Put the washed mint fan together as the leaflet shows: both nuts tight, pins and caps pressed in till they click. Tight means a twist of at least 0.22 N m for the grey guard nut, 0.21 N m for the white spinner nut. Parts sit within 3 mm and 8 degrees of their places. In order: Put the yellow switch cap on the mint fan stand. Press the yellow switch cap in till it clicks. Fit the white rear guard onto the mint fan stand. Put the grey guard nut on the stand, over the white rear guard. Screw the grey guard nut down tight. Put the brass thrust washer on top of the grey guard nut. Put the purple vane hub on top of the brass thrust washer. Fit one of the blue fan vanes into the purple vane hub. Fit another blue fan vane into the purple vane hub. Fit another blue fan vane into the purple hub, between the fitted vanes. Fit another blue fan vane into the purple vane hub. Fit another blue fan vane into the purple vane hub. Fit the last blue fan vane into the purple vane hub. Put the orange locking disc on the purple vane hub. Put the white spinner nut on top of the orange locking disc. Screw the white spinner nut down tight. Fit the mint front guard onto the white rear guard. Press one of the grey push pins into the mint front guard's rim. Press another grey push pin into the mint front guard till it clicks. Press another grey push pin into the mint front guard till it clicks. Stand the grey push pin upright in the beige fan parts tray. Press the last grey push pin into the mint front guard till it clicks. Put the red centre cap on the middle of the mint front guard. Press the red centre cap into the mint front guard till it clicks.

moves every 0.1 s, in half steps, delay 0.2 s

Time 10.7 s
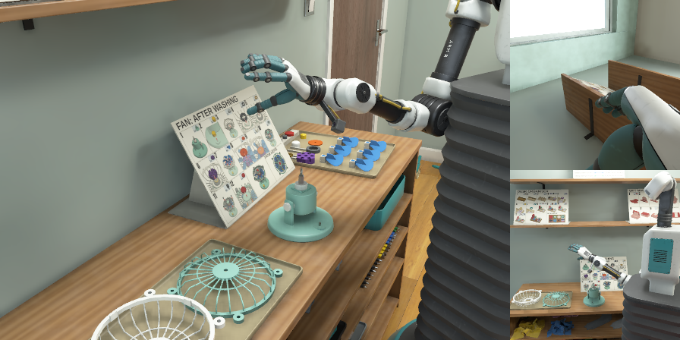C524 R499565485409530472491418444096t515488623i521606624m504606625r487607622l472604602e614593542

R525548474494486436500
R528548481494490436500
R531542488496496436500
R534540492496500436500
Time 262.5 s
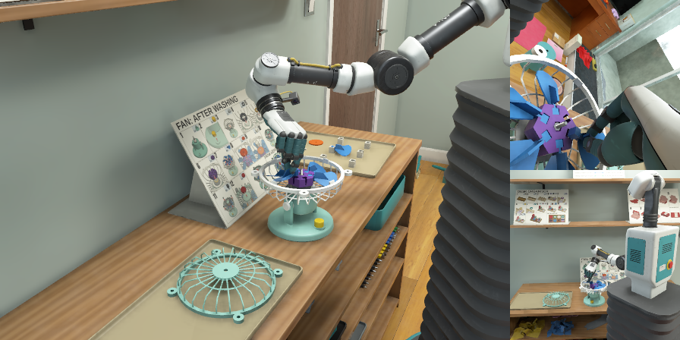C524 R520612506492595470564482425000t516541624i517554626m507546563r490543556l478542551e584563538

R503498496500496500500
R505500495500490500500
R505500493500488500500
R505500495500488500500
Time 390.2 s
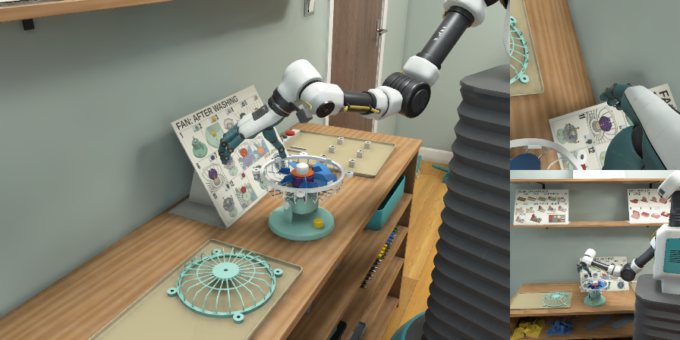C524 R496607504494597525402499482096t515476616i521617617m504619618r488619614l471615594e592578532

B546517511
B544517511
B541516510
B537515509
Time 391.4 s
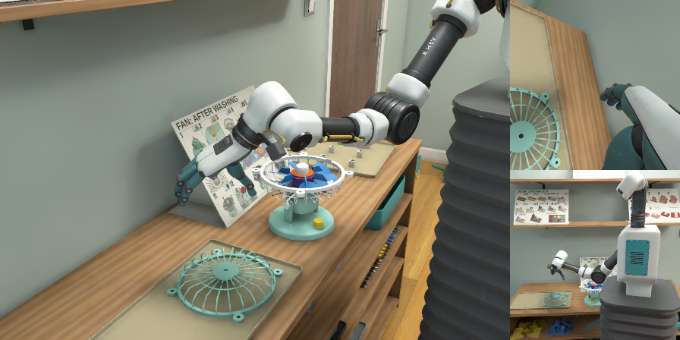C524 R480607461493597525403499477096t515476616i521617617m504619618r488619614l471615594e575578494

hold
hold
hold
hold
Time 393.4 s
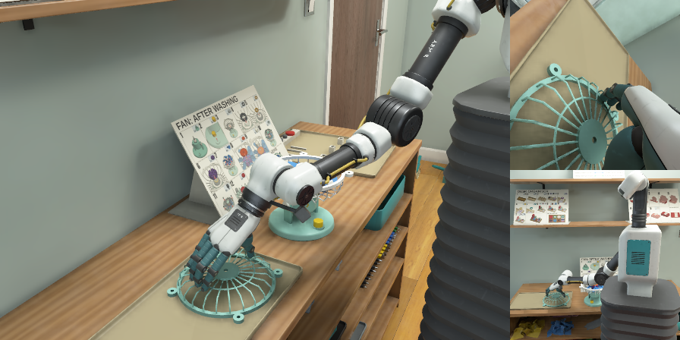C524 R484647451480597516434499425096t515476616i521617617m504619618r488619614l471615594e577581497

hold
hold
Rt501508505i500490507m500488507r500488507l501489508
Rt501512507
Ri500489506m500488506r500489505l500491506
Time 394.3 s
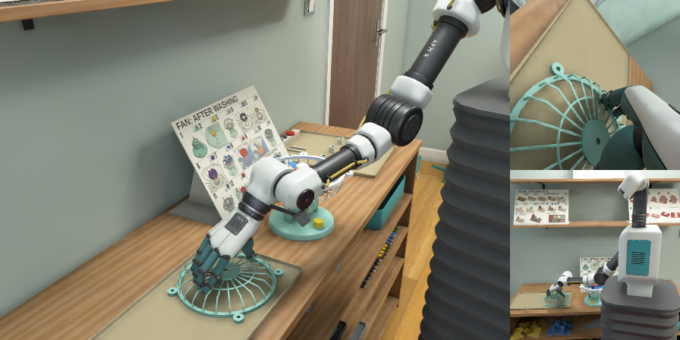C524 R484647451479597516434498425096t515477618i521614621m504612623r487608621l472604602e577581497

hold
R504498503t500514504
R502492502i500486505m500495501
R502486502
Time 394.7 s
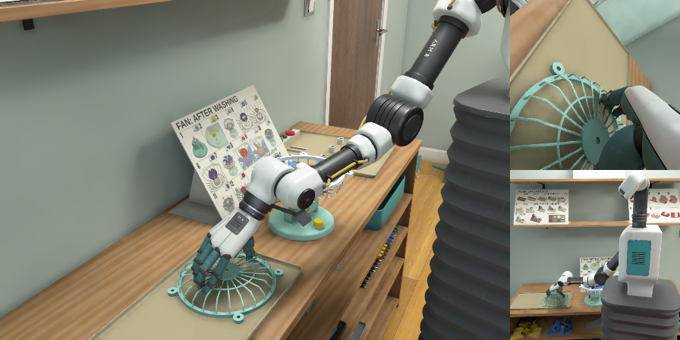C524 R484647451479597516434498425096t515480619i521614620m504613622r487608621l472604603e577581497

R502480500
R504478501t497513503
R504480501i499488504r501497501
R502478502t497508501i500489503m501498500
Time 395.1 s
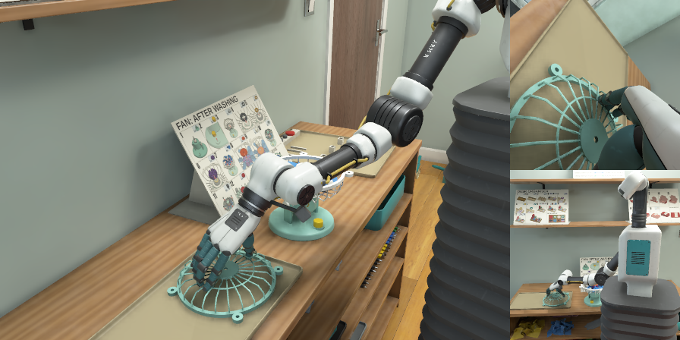C524 R484644451479597516434498425096t516483620i521612622m504610623r487607621l472604603e578582498

R500472500t501507502i501491503m500495503r500497501l500497502
R500468498t501509502i501493502
Rt501509502m500496502r500498500
R504490501t501508502i500497501m500496501l500498501
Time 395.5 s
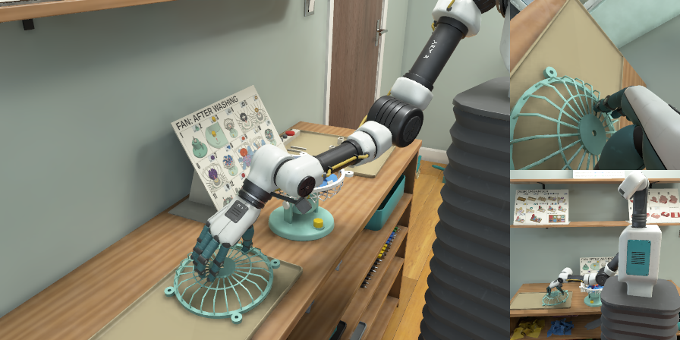C524 R484639451480597516434499425089t515496623i521595627m504604626r487604622l472601604e578582499

Ri500497500m500496500r500499500l500498501
Rt500504501r500499500
Rt500508503i500493499m500492500l500493503
Rt499504502i500497498m500494500
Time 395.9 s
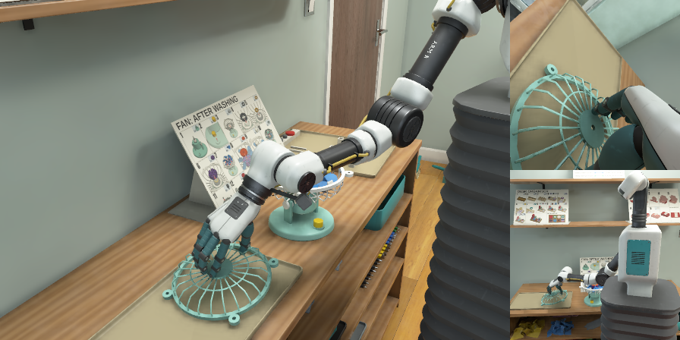C524 R484638451480597516434499425080t516500625i521590628m504600626r488602622l472599605e578582499

R500498498t499500501i500500498
Rt499496499i500503498m500500499
R500496498l501498501
Rt500489498i500511500m500509500r500502500l500509496
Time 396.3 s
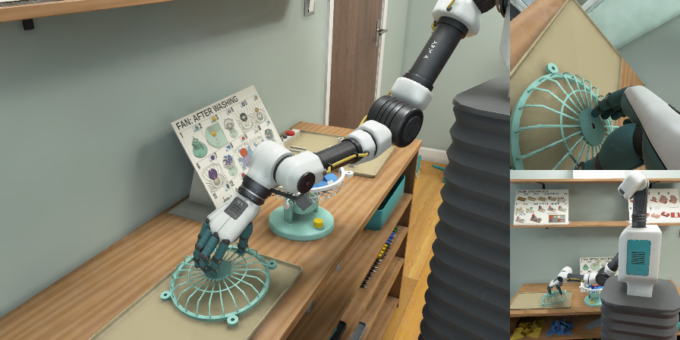C524 R484639451480597516434499425076t515501626i521589626m504594626r488602622l472593608e578582499

Rt500487497i500512500m500510500r500503500l500510495
Rt500488496l500508496
Ri500504499l500504498
hold
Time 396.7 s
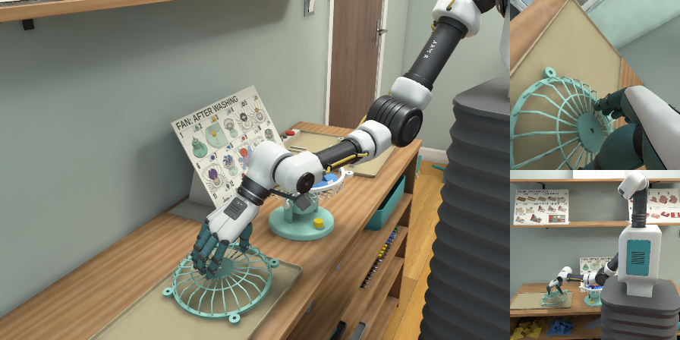C524 R484639451480597516434499425096t516488623i521602626m504603625r488604622l473600605e578582499

hold
R502502500t499500500
R504512501t500501501
R504516501t500502501
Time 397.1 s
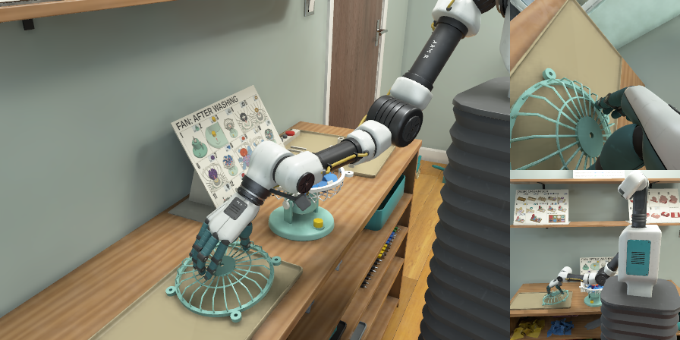C524 R484639451480597516434499425096t515485622i521604625m504604625r488604622l472603603e578582499

R504518501t500502501
R502518500t500502500
R504518501
R504522501t499503500i501500500
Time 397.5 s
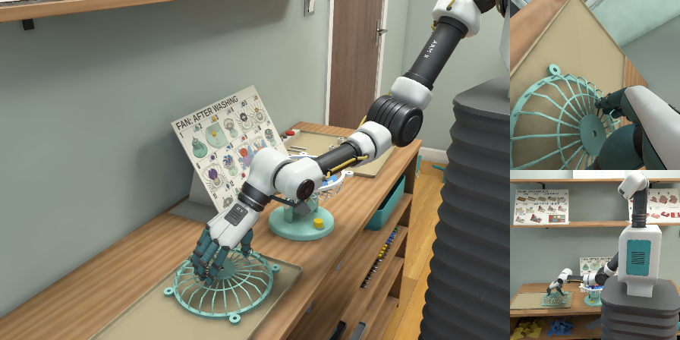C524 R484643451479596516434498425096t516487623i520604625m504604625r488604622l472603603e578582498

R504522501t499502501
R506524503t500503501i502501500
Rt499504502
Rm501501502
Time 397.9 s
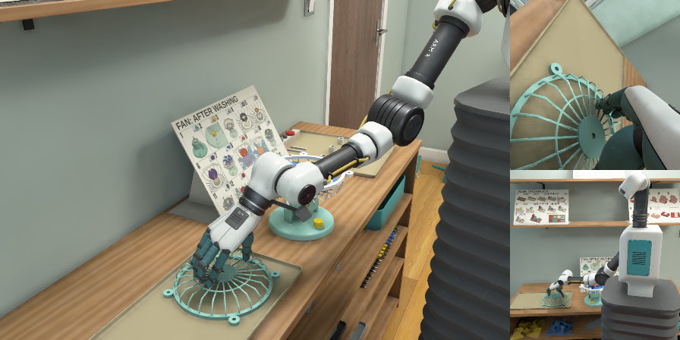C524 R484644451477596515434496425096t516487623i520603625m503604624r488604622l472603603e578581498

Rt499505502i503501500
Rt499502501i503505499m501505501r500505498l500504498
Rt499491496i503517491m501515494r500516491l500511492
Rt500479487i503525482m501522488r500519488l499515488
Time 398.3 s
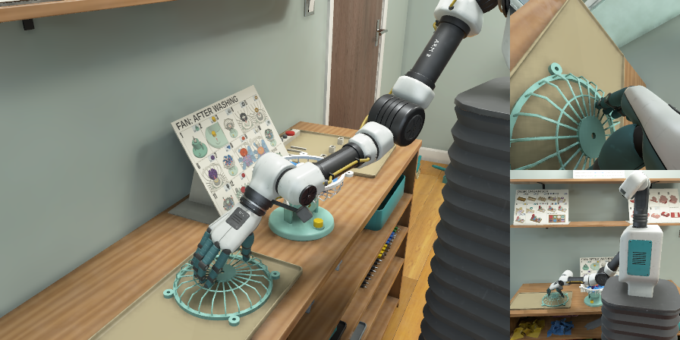C524 R484644451477596515434496425096t516487623i520604625m504604625r488606621l472604603e578582498

Rt502476484i504525481m501519488r500513491
Rt498485487i504518481m500515487r500507495
Rt498498497i503510488l499504496
Rt497504503i501504495m499503497l499504496
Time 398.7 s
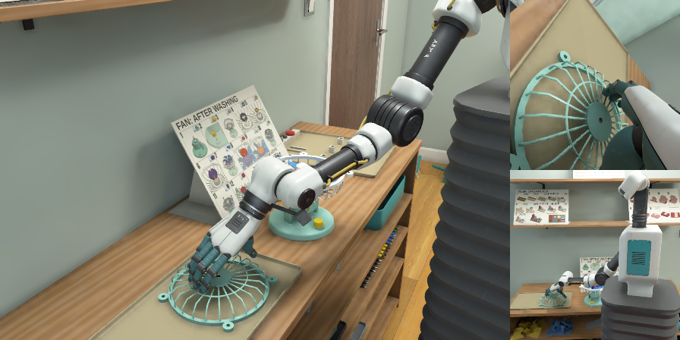C524 R484648452479597516434498425096t516464608i523629606m505630610r487624610l472616593e578581498

Rt500504504i498495507m499495504l499504496
Ri497493510m500492506l499504496
Ri498492508
Ri499493505m500497502
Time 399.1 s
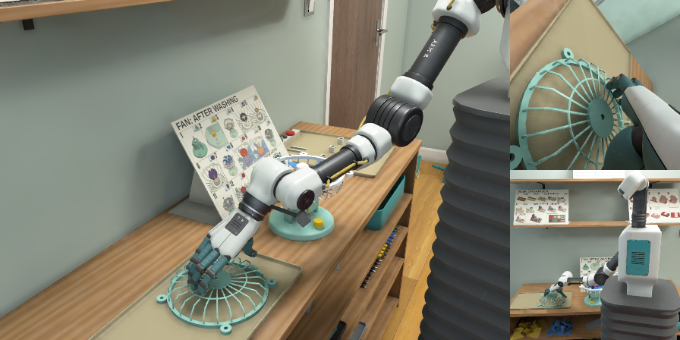C524 R484647451479597516434499425096t515468611i522630608m504627611r487626609l471620589e577581497

Ri500494504
Ri500496503
R504494501m499498501
R504486501i500497503
R504480501
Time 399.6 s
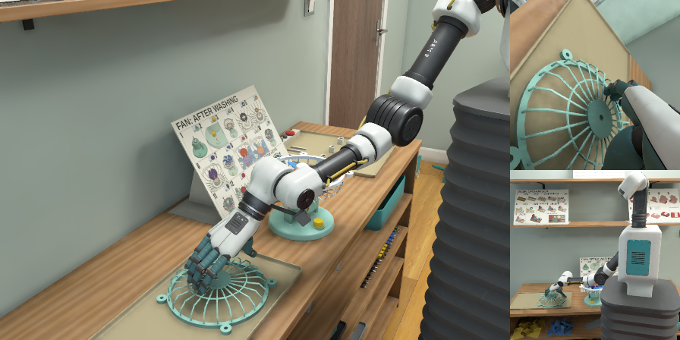C524 R484647451479597516434498425096t515468611i520625611m504626612r487626609l470621588e577581497

R502478500i501498501
R502478500i501501499m500501500
R502478500i500502498
R502478500
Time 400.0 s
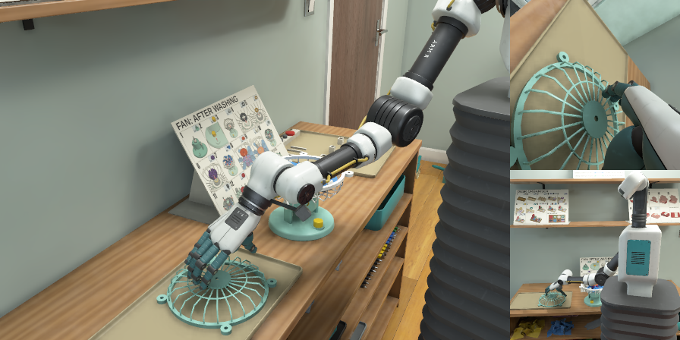C524 R484644451480597516434499425096t515468611i521623613m503625613r487626609l470621588e578582498

R502478500i500501499
hold
hold
R502494500
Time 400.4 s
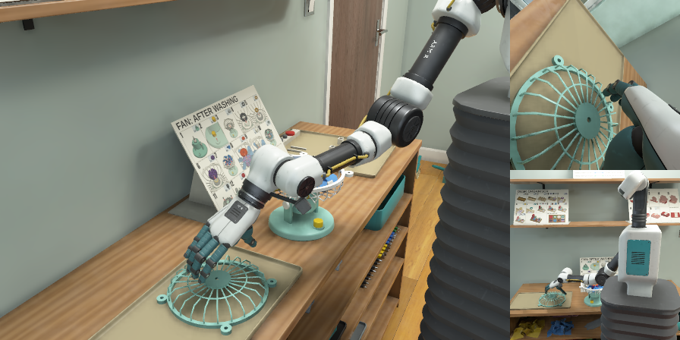C524 R484640451480597517434499425096t515468611i521625611m503626613r487626609l470621588e578582499

R502494498
hold
hold
R502492500t500506503i500495504m501494504r500495504l501495505
R502488500
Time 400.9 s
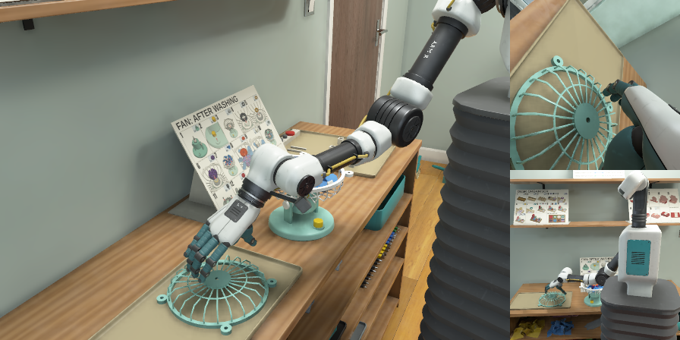C524 R484640451480597517434499425096t515468611i521625611m503626613r487626609l470621588e578582499

Rt500505503i500495504m500495504r500495504l501496504
Ri500497502m500497502r500497502
hold
Rt500501501
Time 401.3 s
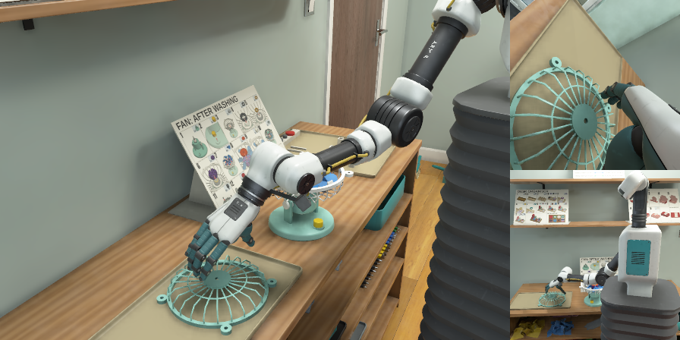C524 R484639451480597516434499425096t515474615i521619616m504620617r488620614l471616593e578582499

R501496496t500501500i500498501m500499500
R492496478500504500500i500500501m500500501
R483496462500508500500t500504502i500498501m500499501
R485502462500508500500t500500501i500500499m500501500
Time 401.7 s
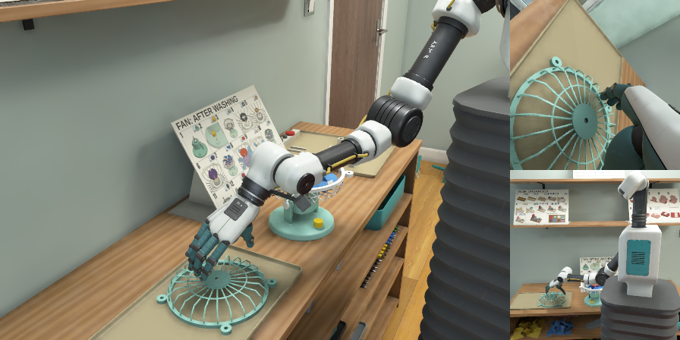C524 R483639451480597517434499425096t515475616i521617617m504618618r488619614l472616594e577581497

R492510476i500500499
R498520489
R500524498i500501500
R504528501t500500499
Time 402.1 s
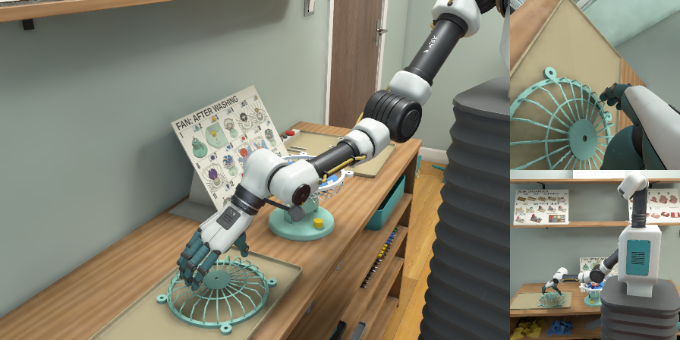C524 R480641444481597518431500428096t515476617i521617616m504619618r488619614l472616594e573575490

R504526501
R504516499
Rm500499500
hold
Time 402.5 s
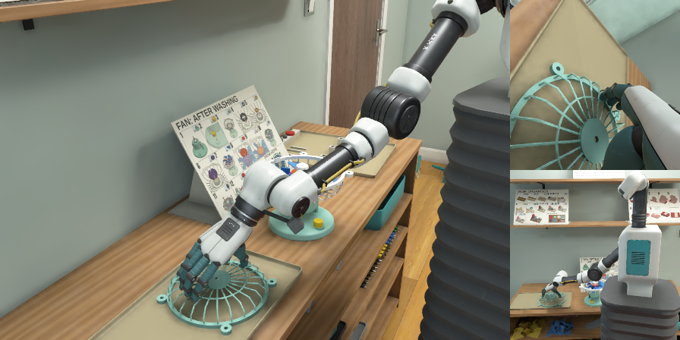C524 R480647444481597518431499428096t515476616i521618616m504619618r488619614l472616594e572573488

hold
R504498501500500500500t501508505i500489507m500488507r500488507l500489508
Rt501511507
Ri500488506m501489505r501488506l500490507
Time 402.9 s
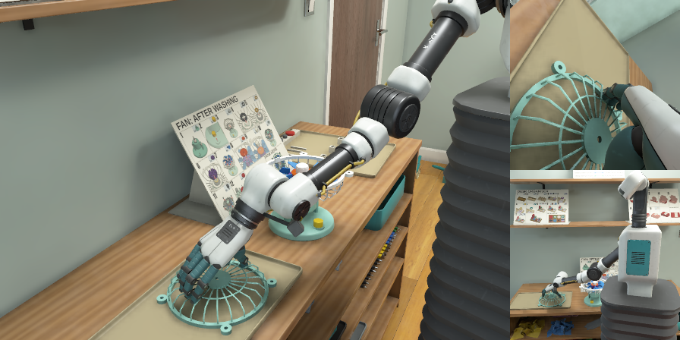C524 R480647444480597517431499428096t514478618i520615620m503614622r487613618l472609599e572573488

Rt501505502i501495502m501500499r500496502l500497502
Rt501509502i501493502m500499499r500501500
Rt501516504i500491503m500497500r500499500
Rt501515504i500489504m500495501
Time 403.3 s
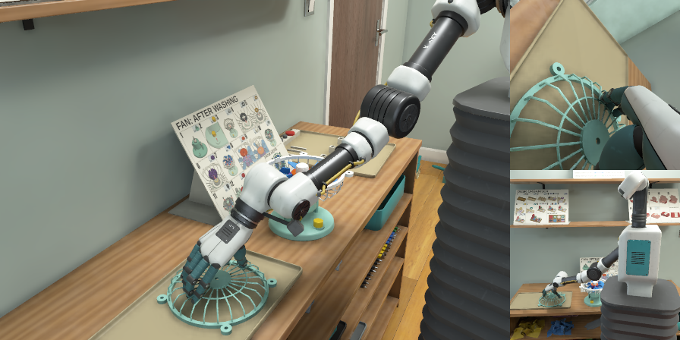C524 R480647444480597517431499428096t514479619i521614620m504613622r487610620l472604602e572573488

Rt501512503i500487504m500493501r501496501
R504498499
R504492499500502500500
R504486499
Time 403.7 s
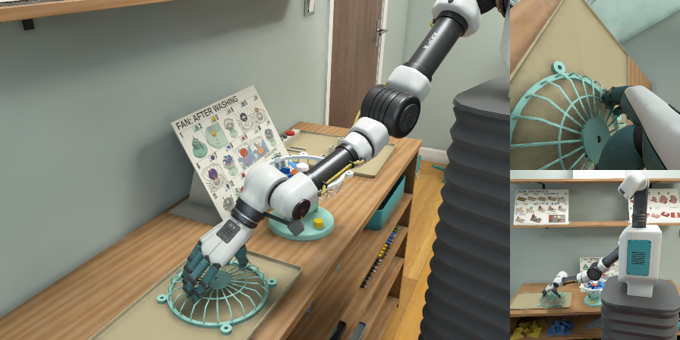C524 R480647444481597517431499428096t515481619i521614620m504614622r487610620l472604602e572573488

R504480501
R502476500t497510503i500487505
R502476502
R502472500t495510503
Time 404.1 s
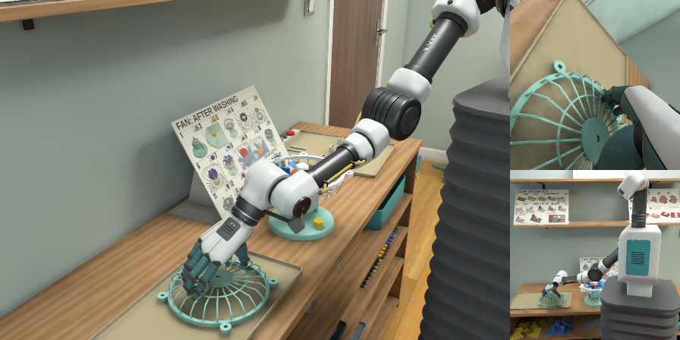C524 R480644444481597517430499428096t517481619i521614620m504613622r487609620l472604602e573575489

R502466500
R502466498
hold
hold
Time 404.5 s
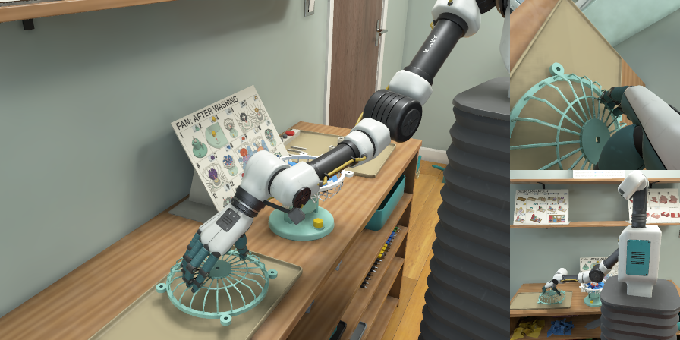C524 R480639444481597517430499428096t514480619i521613620m504613622r487609620l472604602e574576491

hold
R507480505500502500500
R517464509500506500500
R524448515500510500500t499511503i500489504
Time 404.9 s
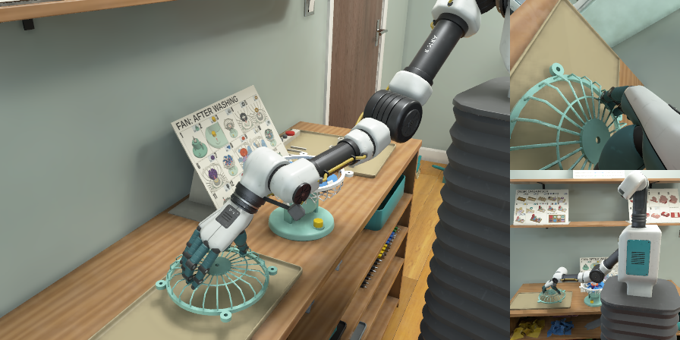C524 R481637445481597517429499429096t514480619i521613620m504613622r487609620l472604602e575577491

R529438518498514500500
R533428521498516498500
R535424521498516498500
R535422521500516498500
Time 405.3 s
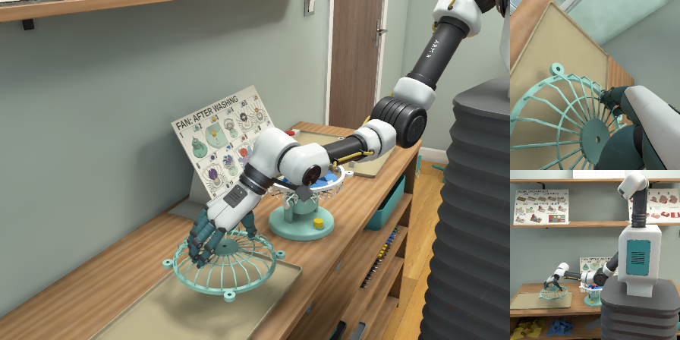C524 R487624449483597518423499436096t515480619i521613620m504613622r487609620l472604602e580582496

R534422523500516498500
R535422521500516498500
R535424521500516500500
R531432518500514500500
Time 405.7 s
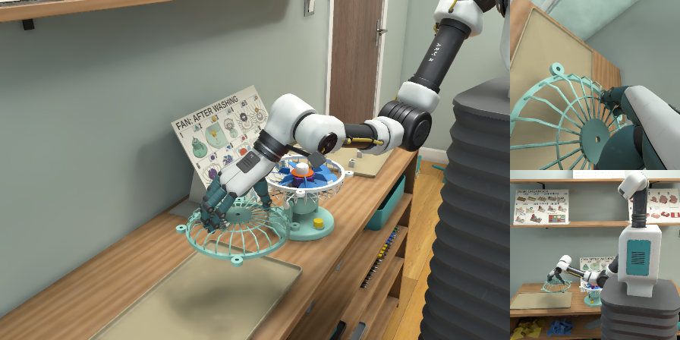C524 R494609453486597519416499446096t515480619i521613620m504613622r487609620l472604602e584585498

R527440517498512498500
R520452514498510498500
R515464509500508500500
R509480504
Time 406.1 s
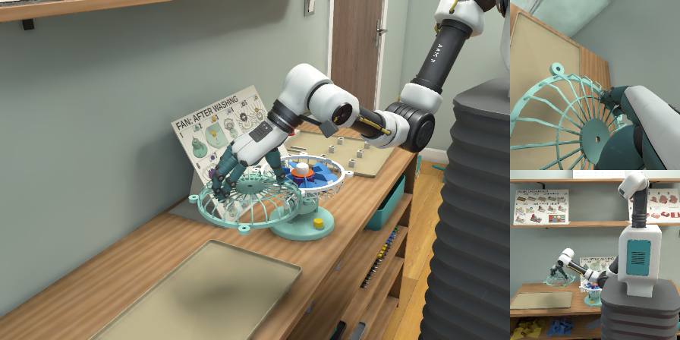C524 R498599456488597519412498452096t515480619i521613620m504613622r487609620l472604602e585586498

hold
Rt498510502i499488504m500493502
hold
hold
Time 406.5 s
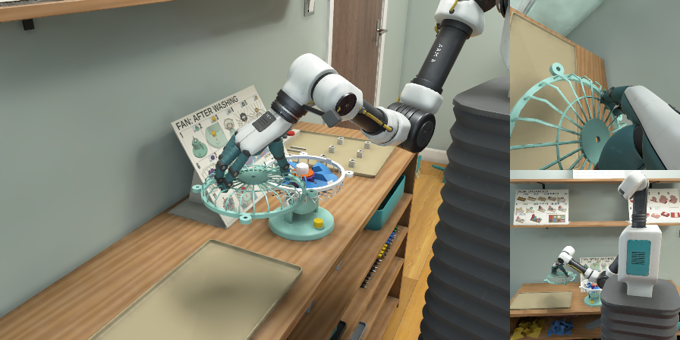C524 R499597457488597520411498454096t515480619i521613620m504613622r487609620l472604602e585585497

B495498500
B485495500
R505494505500500500500 B475491500
B466488500
